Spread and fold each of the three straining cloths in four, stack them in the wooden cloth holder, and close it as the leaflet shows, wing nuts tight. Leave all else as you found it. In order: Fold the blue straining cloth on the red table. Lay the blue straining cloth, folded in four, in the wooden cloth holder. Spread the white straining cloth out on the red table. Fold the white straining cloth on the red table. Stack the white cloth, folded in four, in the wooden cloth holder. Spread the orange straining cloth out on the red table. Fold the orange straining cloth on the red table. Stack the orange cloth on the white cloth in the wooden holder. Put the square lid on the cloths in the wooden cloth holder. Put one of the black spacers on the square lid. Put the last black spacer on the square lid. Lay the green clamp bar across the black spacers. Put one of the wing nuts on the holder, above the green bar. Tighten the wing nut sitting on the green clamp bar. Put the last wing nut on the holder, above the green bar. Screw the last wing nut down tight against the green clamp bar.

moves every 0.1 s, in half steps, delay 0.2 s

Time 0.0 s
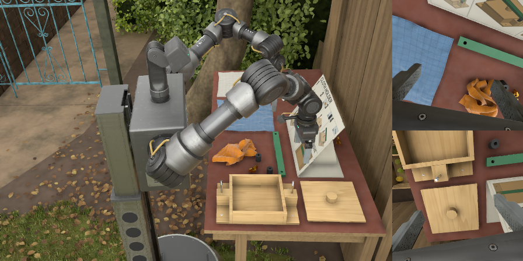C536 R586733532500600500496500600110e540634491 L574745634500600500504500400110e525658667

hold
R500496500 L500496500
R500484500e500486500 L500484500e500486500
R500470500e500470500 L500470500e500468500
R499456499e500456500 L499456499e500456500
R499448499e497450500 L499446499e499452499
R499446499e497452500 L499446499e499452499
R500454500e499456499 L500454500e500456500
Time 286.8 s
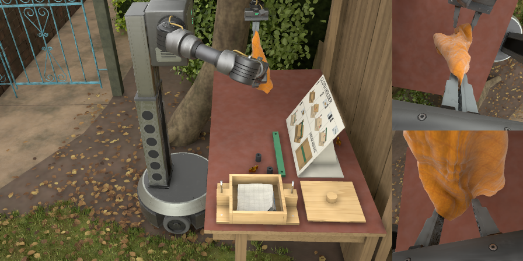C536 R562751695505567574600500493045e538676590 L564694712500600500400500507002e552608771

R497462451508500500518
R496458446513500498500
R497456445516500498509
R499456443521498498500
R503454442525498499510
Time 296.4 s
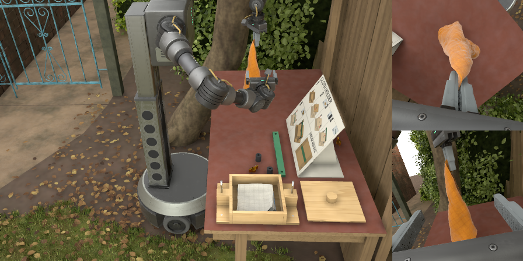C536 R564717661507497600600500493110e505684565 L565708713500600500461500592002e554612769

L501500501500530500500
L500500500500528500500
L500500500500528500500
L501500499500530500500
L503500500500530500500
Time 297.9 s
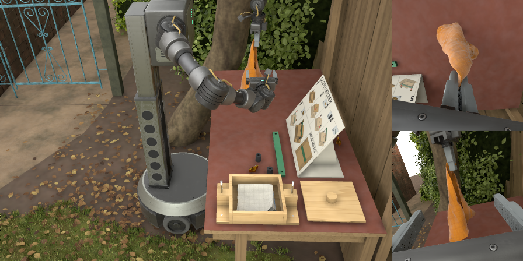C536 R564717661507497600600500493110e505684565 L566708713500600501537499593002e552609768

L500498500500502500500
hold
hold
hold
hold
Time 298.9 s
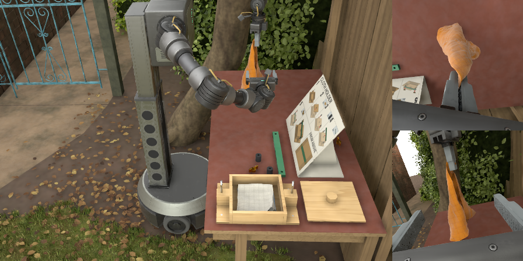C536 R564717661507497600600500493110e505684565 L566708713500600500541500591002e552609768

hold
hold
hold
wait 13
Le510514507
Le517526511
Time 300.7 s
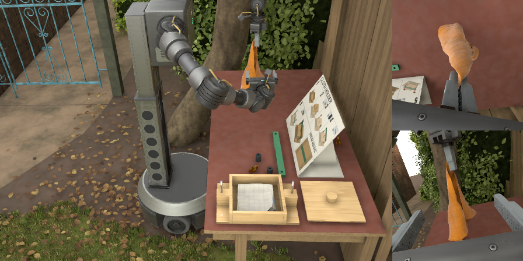C536 R564717661507497600600500493110e505684565 L566708713500600500541500591002e552609768

L503500500498500496500
L510498501496500490500e506508514
L514492500492500482500
L520488499489500473500
L523486499486500468500
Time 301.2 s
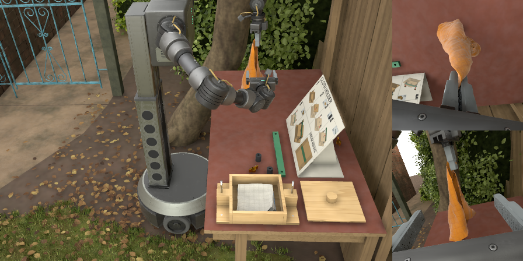C536 R565717661507497600600500493110e505684564 L568707713504600498541500591002e555613770

L524488498485500466500
L524490498485500469500
L524490498485500469500
L525490499486500468500
L523490499486502468500
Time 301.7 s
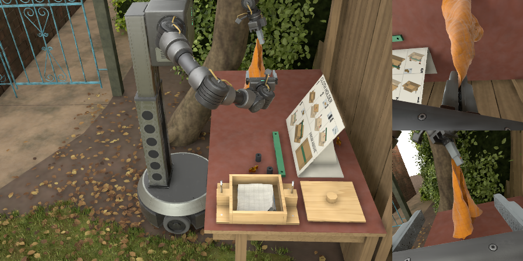C536 R564717661507497600600500493110e505684565 L574705712531594486540500592002e554610775

L523490499486502468500
L524490498486500468500
L524492498486500468500e500500486
L523492499486500468500
L523492499486500468500
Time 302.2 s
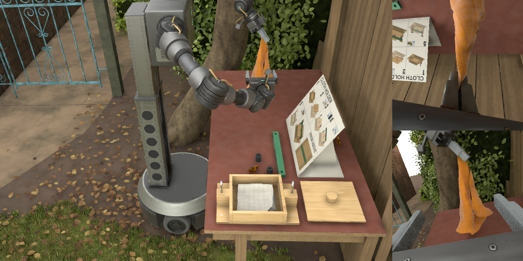C536 R564717661507497600600500493110e505684565 L580702712557579475540500592002e554611777

L524492498486500468500
L524492498486500468500
L523492499486500468500
L523494499485500466500
L523494499485500466500e486510387
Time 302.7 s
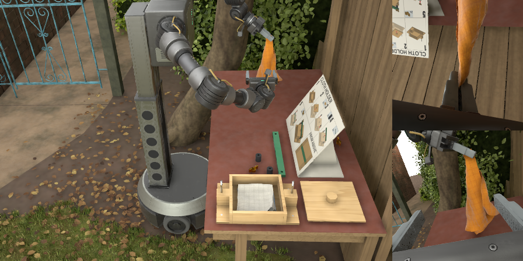C536 R564717661507497600600500493110e505684564 L586700712576556467540500592002e555613770

L518496498488500472500e464504352
L514494497492500479500e447510344
L510494496494500486500e452512377
L507494498e470510436
Le488502480
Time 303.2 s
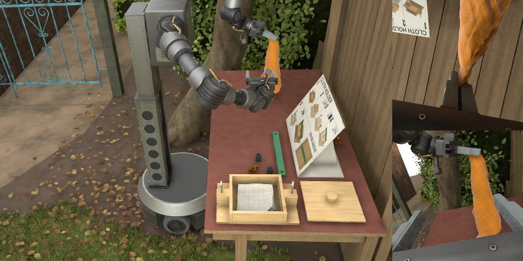C536 R564717661507497600600500493110e505684565 L590699711586533461541500591002e550616742

hold
hold
hold
hold
hold
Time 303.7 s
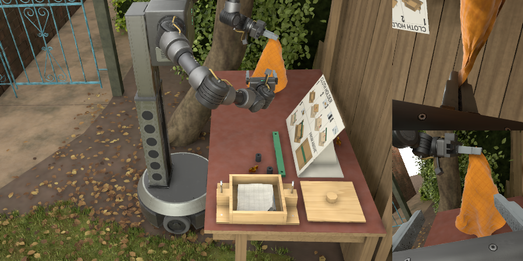C536 R565717661507497600600500493110e505684565 L591699712587531462540500592002e546617734

hold
hold
hold
hold
hold
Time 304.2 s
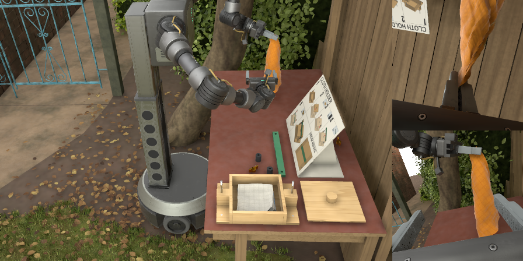C536 R564717661507497600600500493110e505684565 L591699711587531462540500592002e546617734

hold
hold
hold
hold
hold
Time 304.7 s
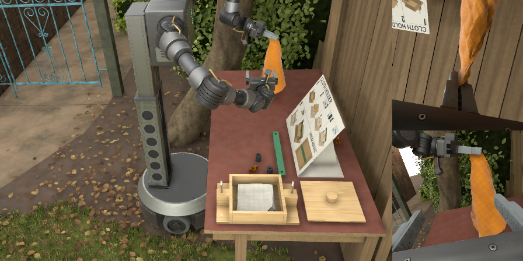C536 R564717661507497600600500493110e505684565 L591699711587531462540500592002e546617734

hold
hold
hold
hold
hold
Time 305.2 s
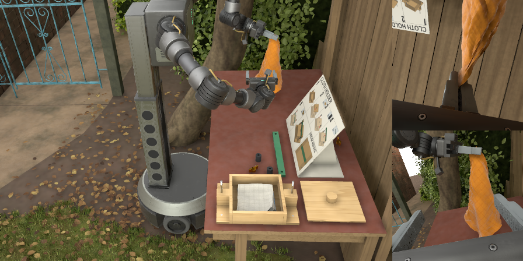C536 R564717661507497600600500493110e505684565 L591699711587531462540500592002e546617734

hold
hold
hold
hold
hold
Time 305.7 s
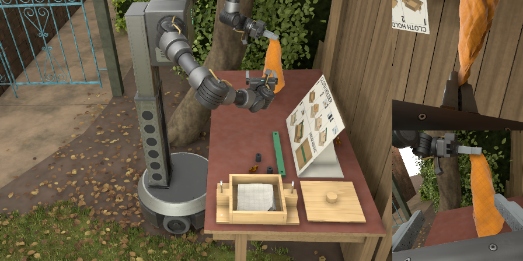C536 R564717661507497600600500493110e505684565 L591699711587531462540500592002e546617734

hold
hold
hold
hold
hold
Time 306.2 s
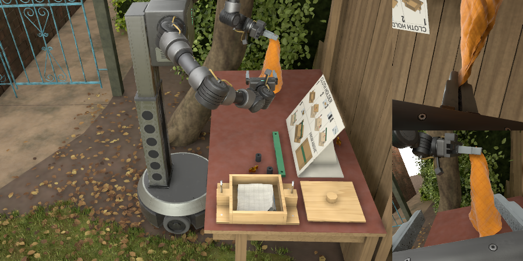C536 R564717661507497600600500493110e505684565 L591699711587531462540500592002e546617734

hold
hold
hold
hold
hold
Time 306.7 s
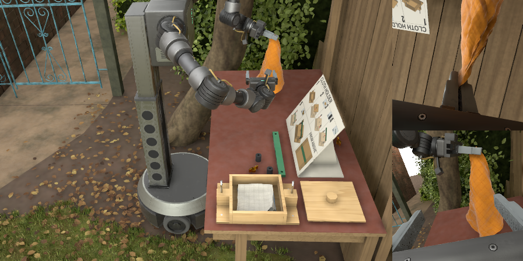C536 R564717661507497600600500493110e505684565 L591699711587531462540500592002e546617734

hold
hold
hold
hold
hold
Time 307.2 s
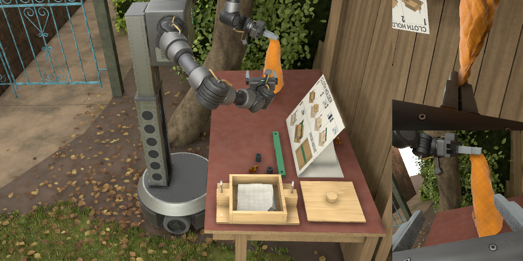C536 R564717661507497600600500493110e505684565 L591699711587531462540500592002e546617734

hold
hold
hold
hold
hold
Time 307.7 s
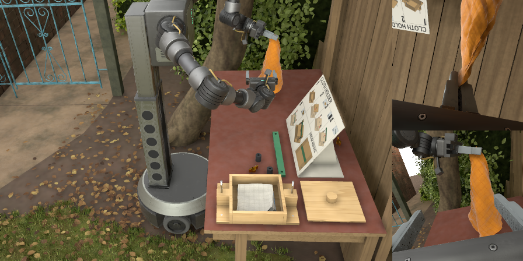C536 R564717661507497600600500493110e505684565 L591699711587531462540500592002e546617734

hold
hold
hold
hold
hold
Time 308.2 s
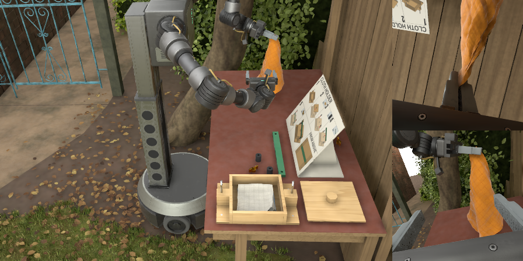C536 R564717661507497600600500493110e505684565 L591699711587531462540500592002e546617734

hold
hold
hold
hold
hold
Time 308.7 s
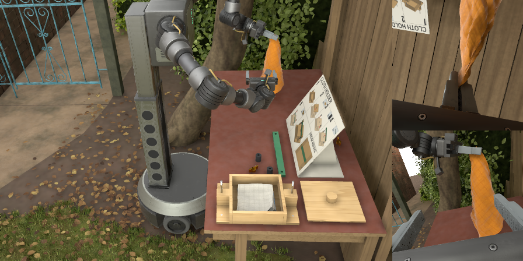C536 R564717661507497600600500493110e505684565 L591699711587531462540500592002e546617734

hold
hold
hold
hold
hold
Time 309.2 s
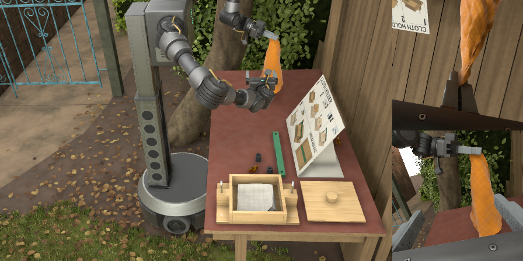C536 R564717661507497600600500493110e505684565 L591699711587531462540500592002e546617734

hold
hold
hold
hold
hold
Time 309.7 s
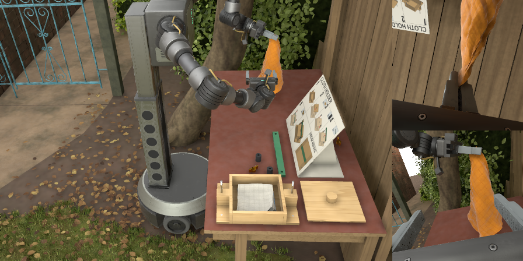C536 R564717661507497600600500493110e505684565 L591699711587531462540500592002e546617734

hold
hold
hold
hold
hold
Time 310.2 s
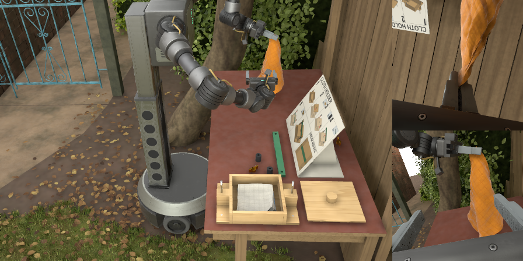C536 R564717661507497600600500493110e505684565 L591699711587531462540500592002e546617734

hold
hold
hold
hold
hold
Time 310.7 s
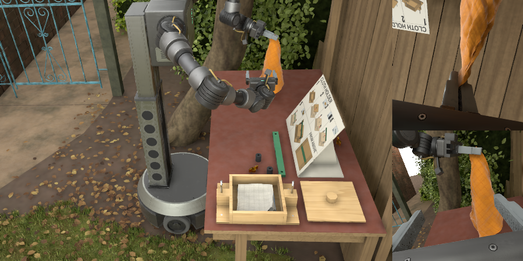C536 R564717661507497600600500493110e505684565 L591699711587531462540500592002e546617734

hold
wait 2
L501492501
L503484503
L504476504
L506472506
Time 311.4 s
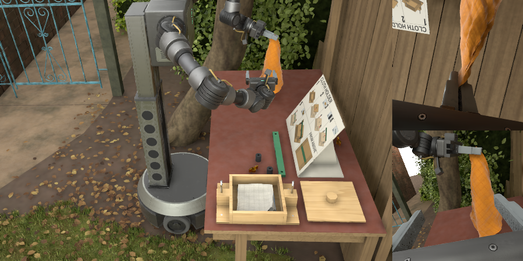C536 R564717661507497600600500493110e505684565 L591698711587531462540500592002e546616735

L507468504
L506468503
L504474501
L501482501
L501490501
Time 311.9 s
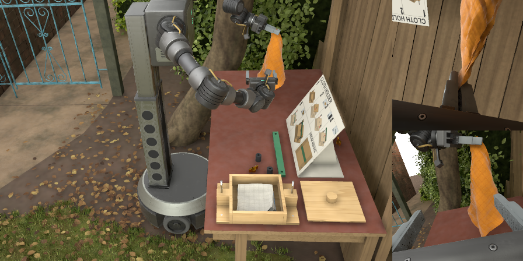C536 R564717661507497600600500493110e505684565 L593691712587531462540500592002e550610754

hold
hold
hold
hold
hold
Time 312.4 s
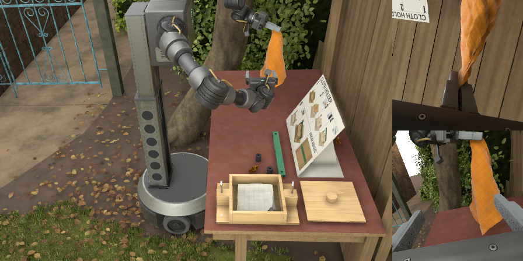C536 R564717661507497600600500493110e505684565 L594688712587531462540500591002e551608761

hold
hold
hold
hold
hold
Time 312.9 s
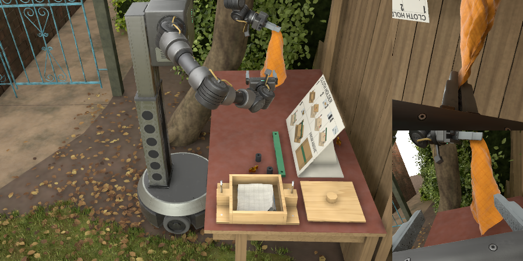C536 R564717661507497600600500493110e505684565 L594689712587531462540500591002e551608760

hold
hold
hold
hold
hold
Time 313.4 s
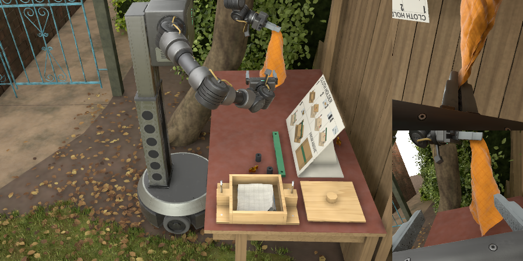C536 R564717661507497600600500493110e505684565 L594689712587531462540500591002e551608760

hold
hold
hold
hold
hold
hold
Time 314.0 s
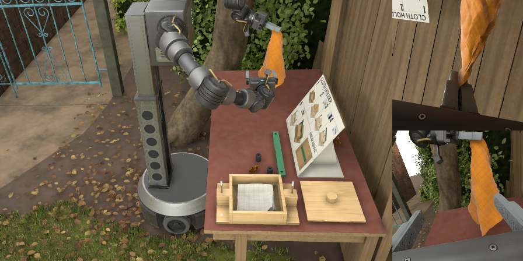C536 R564717661507497600600500493110e505684565 L594689712587531462540500591002e551608760

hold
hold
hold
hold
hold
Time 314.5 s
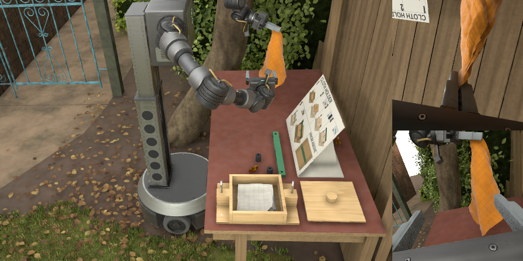C536 R564717661507497600600500493110e505684565 L594689712587531462540500591002e551608760

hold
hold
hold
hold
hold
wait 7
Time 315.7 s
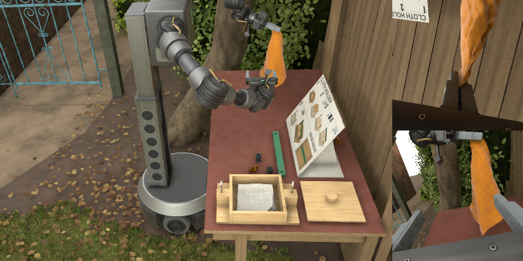C536 R564717661507497600600500493110e505684565 L594689712587531462540500591002e551608760

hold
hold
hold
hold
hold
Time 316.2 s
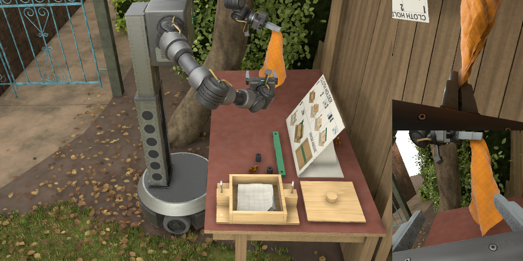C536 R564717661507497600600500493110e505684565 L594689712587531462540500591002e551608760

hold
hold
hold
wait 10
R503500497496500502497 L510502518
R506500494490500502491 L522504538501500501500
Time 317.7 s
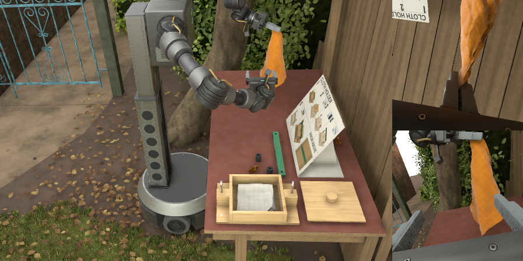C536 R564717661507497600600500493110e505684565 L594689712587531462540500591002e551608760

R510502493483500500500 L534506557
R513502493477500501494 L537506568
R512502490476500502500 L536508567501502501500
R511502486477500501495 L527508556501502501500
R511502483479500502500 L518508536500502503500
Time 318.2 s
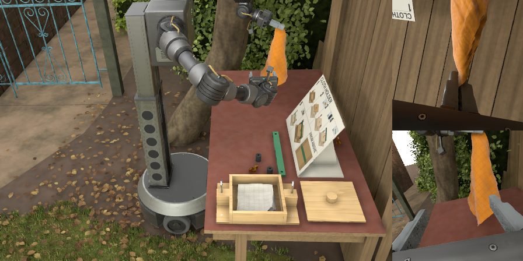C536 R567718659507510599600500493096e506679564 L601690724587533463539500592002e557620792

R512504481479500502494 L510510521
R511504483479500502500 L502516507500502503500
R512504487480500501495 L494524500
R512502487480500501500 L486532492500504503500e508524500
R511502486479500502495 L478536485501506501500
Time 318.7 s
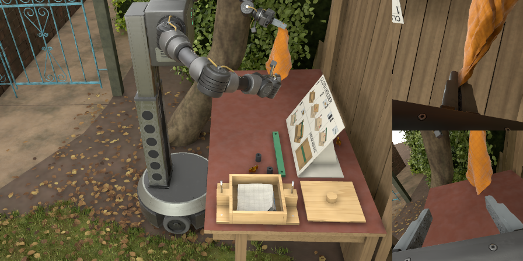C536 R570719655507529596600500493080e507671563 L605693731586535462541500591002e555636817

R511502486479500502500 L474540481501506501500
R512502487480500501495 L471546478500506503500
R511504488483500500500 L471546478500506503500
R511504491484500502497 L471544478501508501500
R508502494487500502500 L473540479501508501500
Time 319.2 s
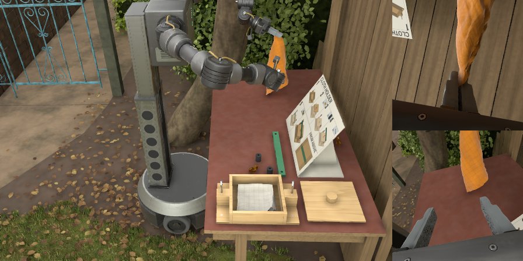C536 R573719651507545589600500493070e510664564 L599704727583537459544500590002e558646817

R508500494489500500496 L473536479500508503500
R508502494489500500500 L473534479502510504500
R508502494489500500497 L473534479502510504500
R507502496490500502500 L473534479502510504500
R506500497492500500496 L473536479504510504500
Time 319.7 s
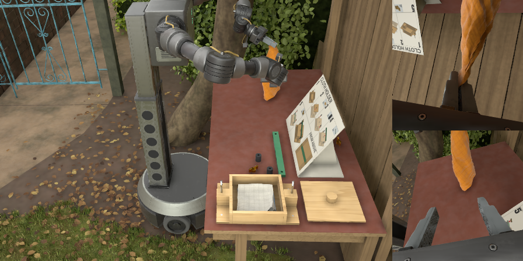C536 R575720649506555584600500493060e513659566 L592715722579540454551500586002e558665820

R506500497492500500500 L473536479504512504500e500532492
R506502497492500500500 L473536477503512506500e498534493
R507502496492500500500 L471536475503512506500e498534493
R506500497493500502496 L471536478503512506500e498530490
R506502497493500502500 L473536479503512506500
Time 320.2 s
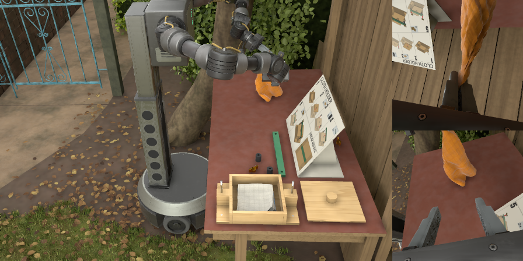C536 R577721648506561579600500493056e515657567 L585724716573545448558500581002e557677819

R506502497492500500500 L473536479503512506500
R506502497492500500500 L473536479504510504500
R506500497494500500497 L471536478504510504500
R504502496493500502500 L471536478504508504500
R504502496492500500500 L471536478504508504500
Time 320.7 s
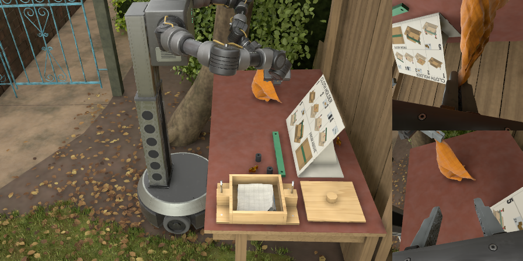C536 R578721647505566575600500493049e517654569 L578733711565549443566500575002e557685816

R504502496492500500500 L473536479504508504500
R503502497492500500500 L473534479504508504500
R504500496492500500500 L473536479506508503500e505518474
R504500496492498500497e509482508 L473536477506508503500e505518474
R503502494493500502500 L473536477504508504500e502520474
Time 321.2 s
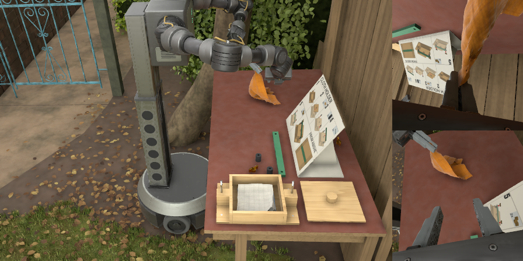C536 R580721646505571570600500493049e519652571 L571743705559554441571500570002e557692811

R503502497493500502500 L471536478504508504500
R503504497492500500500 L473534479504508504500
R503502497493500499500 L473534479504508504500
R503500497494500500500 L473536479504506504500
R501500496494500500500 L473536479503506503500
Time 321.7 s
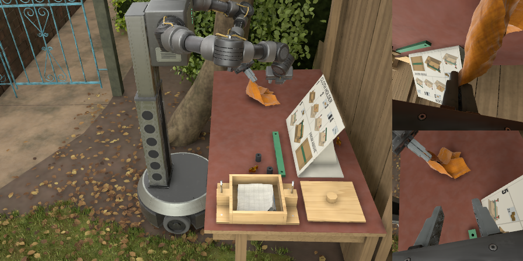C536 R581722645505576565600500493046e521648573 L564752699553558439576499565002e557698805

R501500499494500500500 L471534478502506504500
R500500500 L475532479502504504500
R500500500497500500500 L474532478502504504500
R500500500497500500500 L474532481503504503500
R500500500497500500500 L473532479503502503500
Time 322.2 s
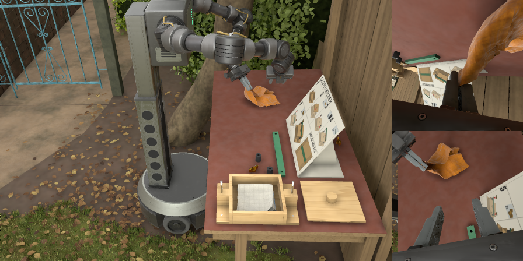C536 R581722645504579562600500493046e522647574 L557761694549562438578500562002e556705798

R500500500497500500500 L474530481503502503500
R499500501496500502500 L474530481503502503500
L476530482503502503500e495516473
R500500500497500500500 L474532481503502503500
L475530479504502504500
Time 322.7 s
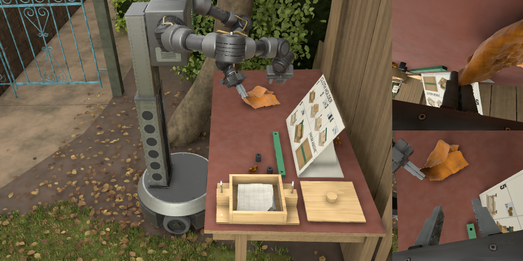C536 R581722645504580559600500493046e523646575 L550769689546565439580501560002e554712792

R500498500497500500500 L474530481504502504500
L476530482503502503500
L476530482504502501500
L476528482504502501500
L474528481506500503500
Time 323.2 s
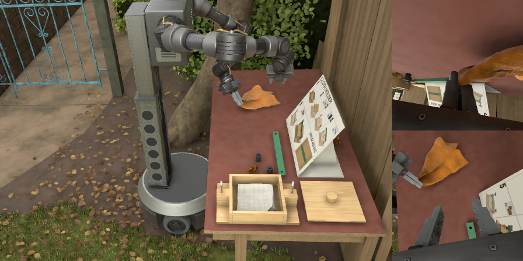C536 R581722645504581558600500493046e524645576 L544777683543568440581501559002e551717785

R499500499499500499500 L476526482
L481520485503500503500
L486514492
L493506496
hold
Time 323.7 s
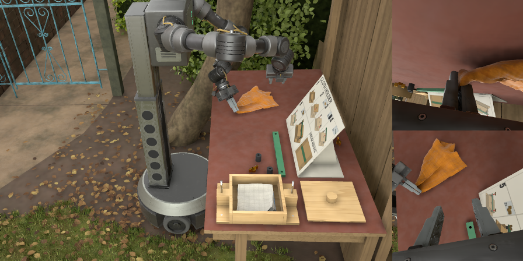C536 R581722645504582557600500493046e523645576 L538784679542571443581500559002e548722778

hold
L500500500
hold
L499500501
L496498502
L494498500
hold
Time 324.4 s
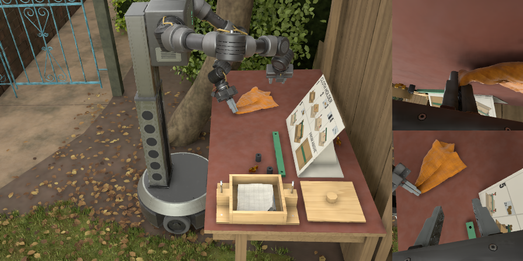C536 R581722645504582557600500493046e523645576 L537784679542571443581500559002e547723777

hold
hold
R502506516496504504500
R505514532492510509497
R507522551488518513500
R509526561485524516500
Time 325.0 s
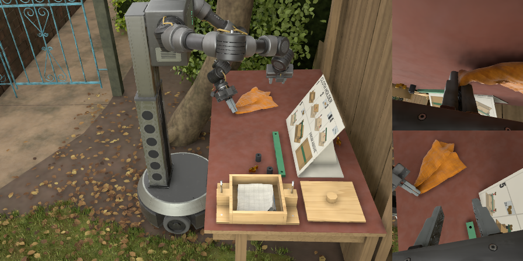C536 R581723645504582557600501492046e524645576 L537784679542571443581500559002e547723777

R507528565483526515500
R509530563483526515500
R509528561485526513500
R509530558485528513500
R510530554483528512497e544498572
